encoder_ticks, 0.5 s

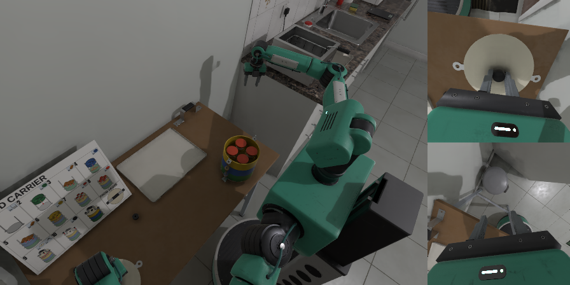R joints 101 66 -97 86 -86 93 -113, 607 -498 181, 1 0 -100, -73 -68 -1, 55. L joints 118 104 -116 114 -96 93 7, 372 593 103, 1 0 -100, 7 100 0, 27. Torso joints 578. Base. Camera 93 538 1034, 36 -52 -78, -76 -65 8
3192,2797,947,3026,1071,3103,765,55,3387,3237,729,3345,955,3107,2124,27,578,0,0,2048

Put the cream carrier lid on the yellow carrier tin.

3194,2797,948,3026,1071,3105,764,55,3403,3148,740,3528,1022,3126,2394,0,575,0,0,2048
